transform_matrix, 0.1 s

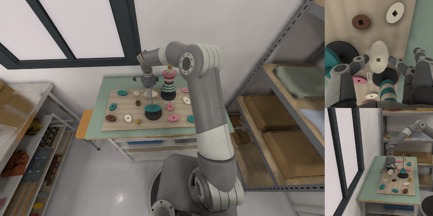R 585 376 73, 1 0 -100, 98 18 1, 53, tips 0 -40 176, 30 101 174, 0 36 178, -30 101 174. Base. Camera 9 170 768, 55 11 -83, 19 -98 0
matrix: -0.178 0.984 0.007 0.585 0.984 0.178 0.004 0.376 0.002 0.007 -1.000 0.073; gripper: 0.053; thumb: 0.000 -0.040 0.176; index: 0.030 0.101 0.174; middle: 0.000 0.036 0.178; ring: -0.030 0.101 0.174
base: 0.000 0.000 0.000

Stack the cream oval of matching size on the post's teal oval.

matrix: -0.118 0.993 0.007 0.577 0.993 0.118 0.003 0.376 0.002 0.007 -1.000 0.131; gripper: 0.038; thumb: 0.000 -0.032 0.174; index: 0.030 0.098 0.175; middle: 0.000 0.025 0.175; ring: -0.030 0.098 0.175
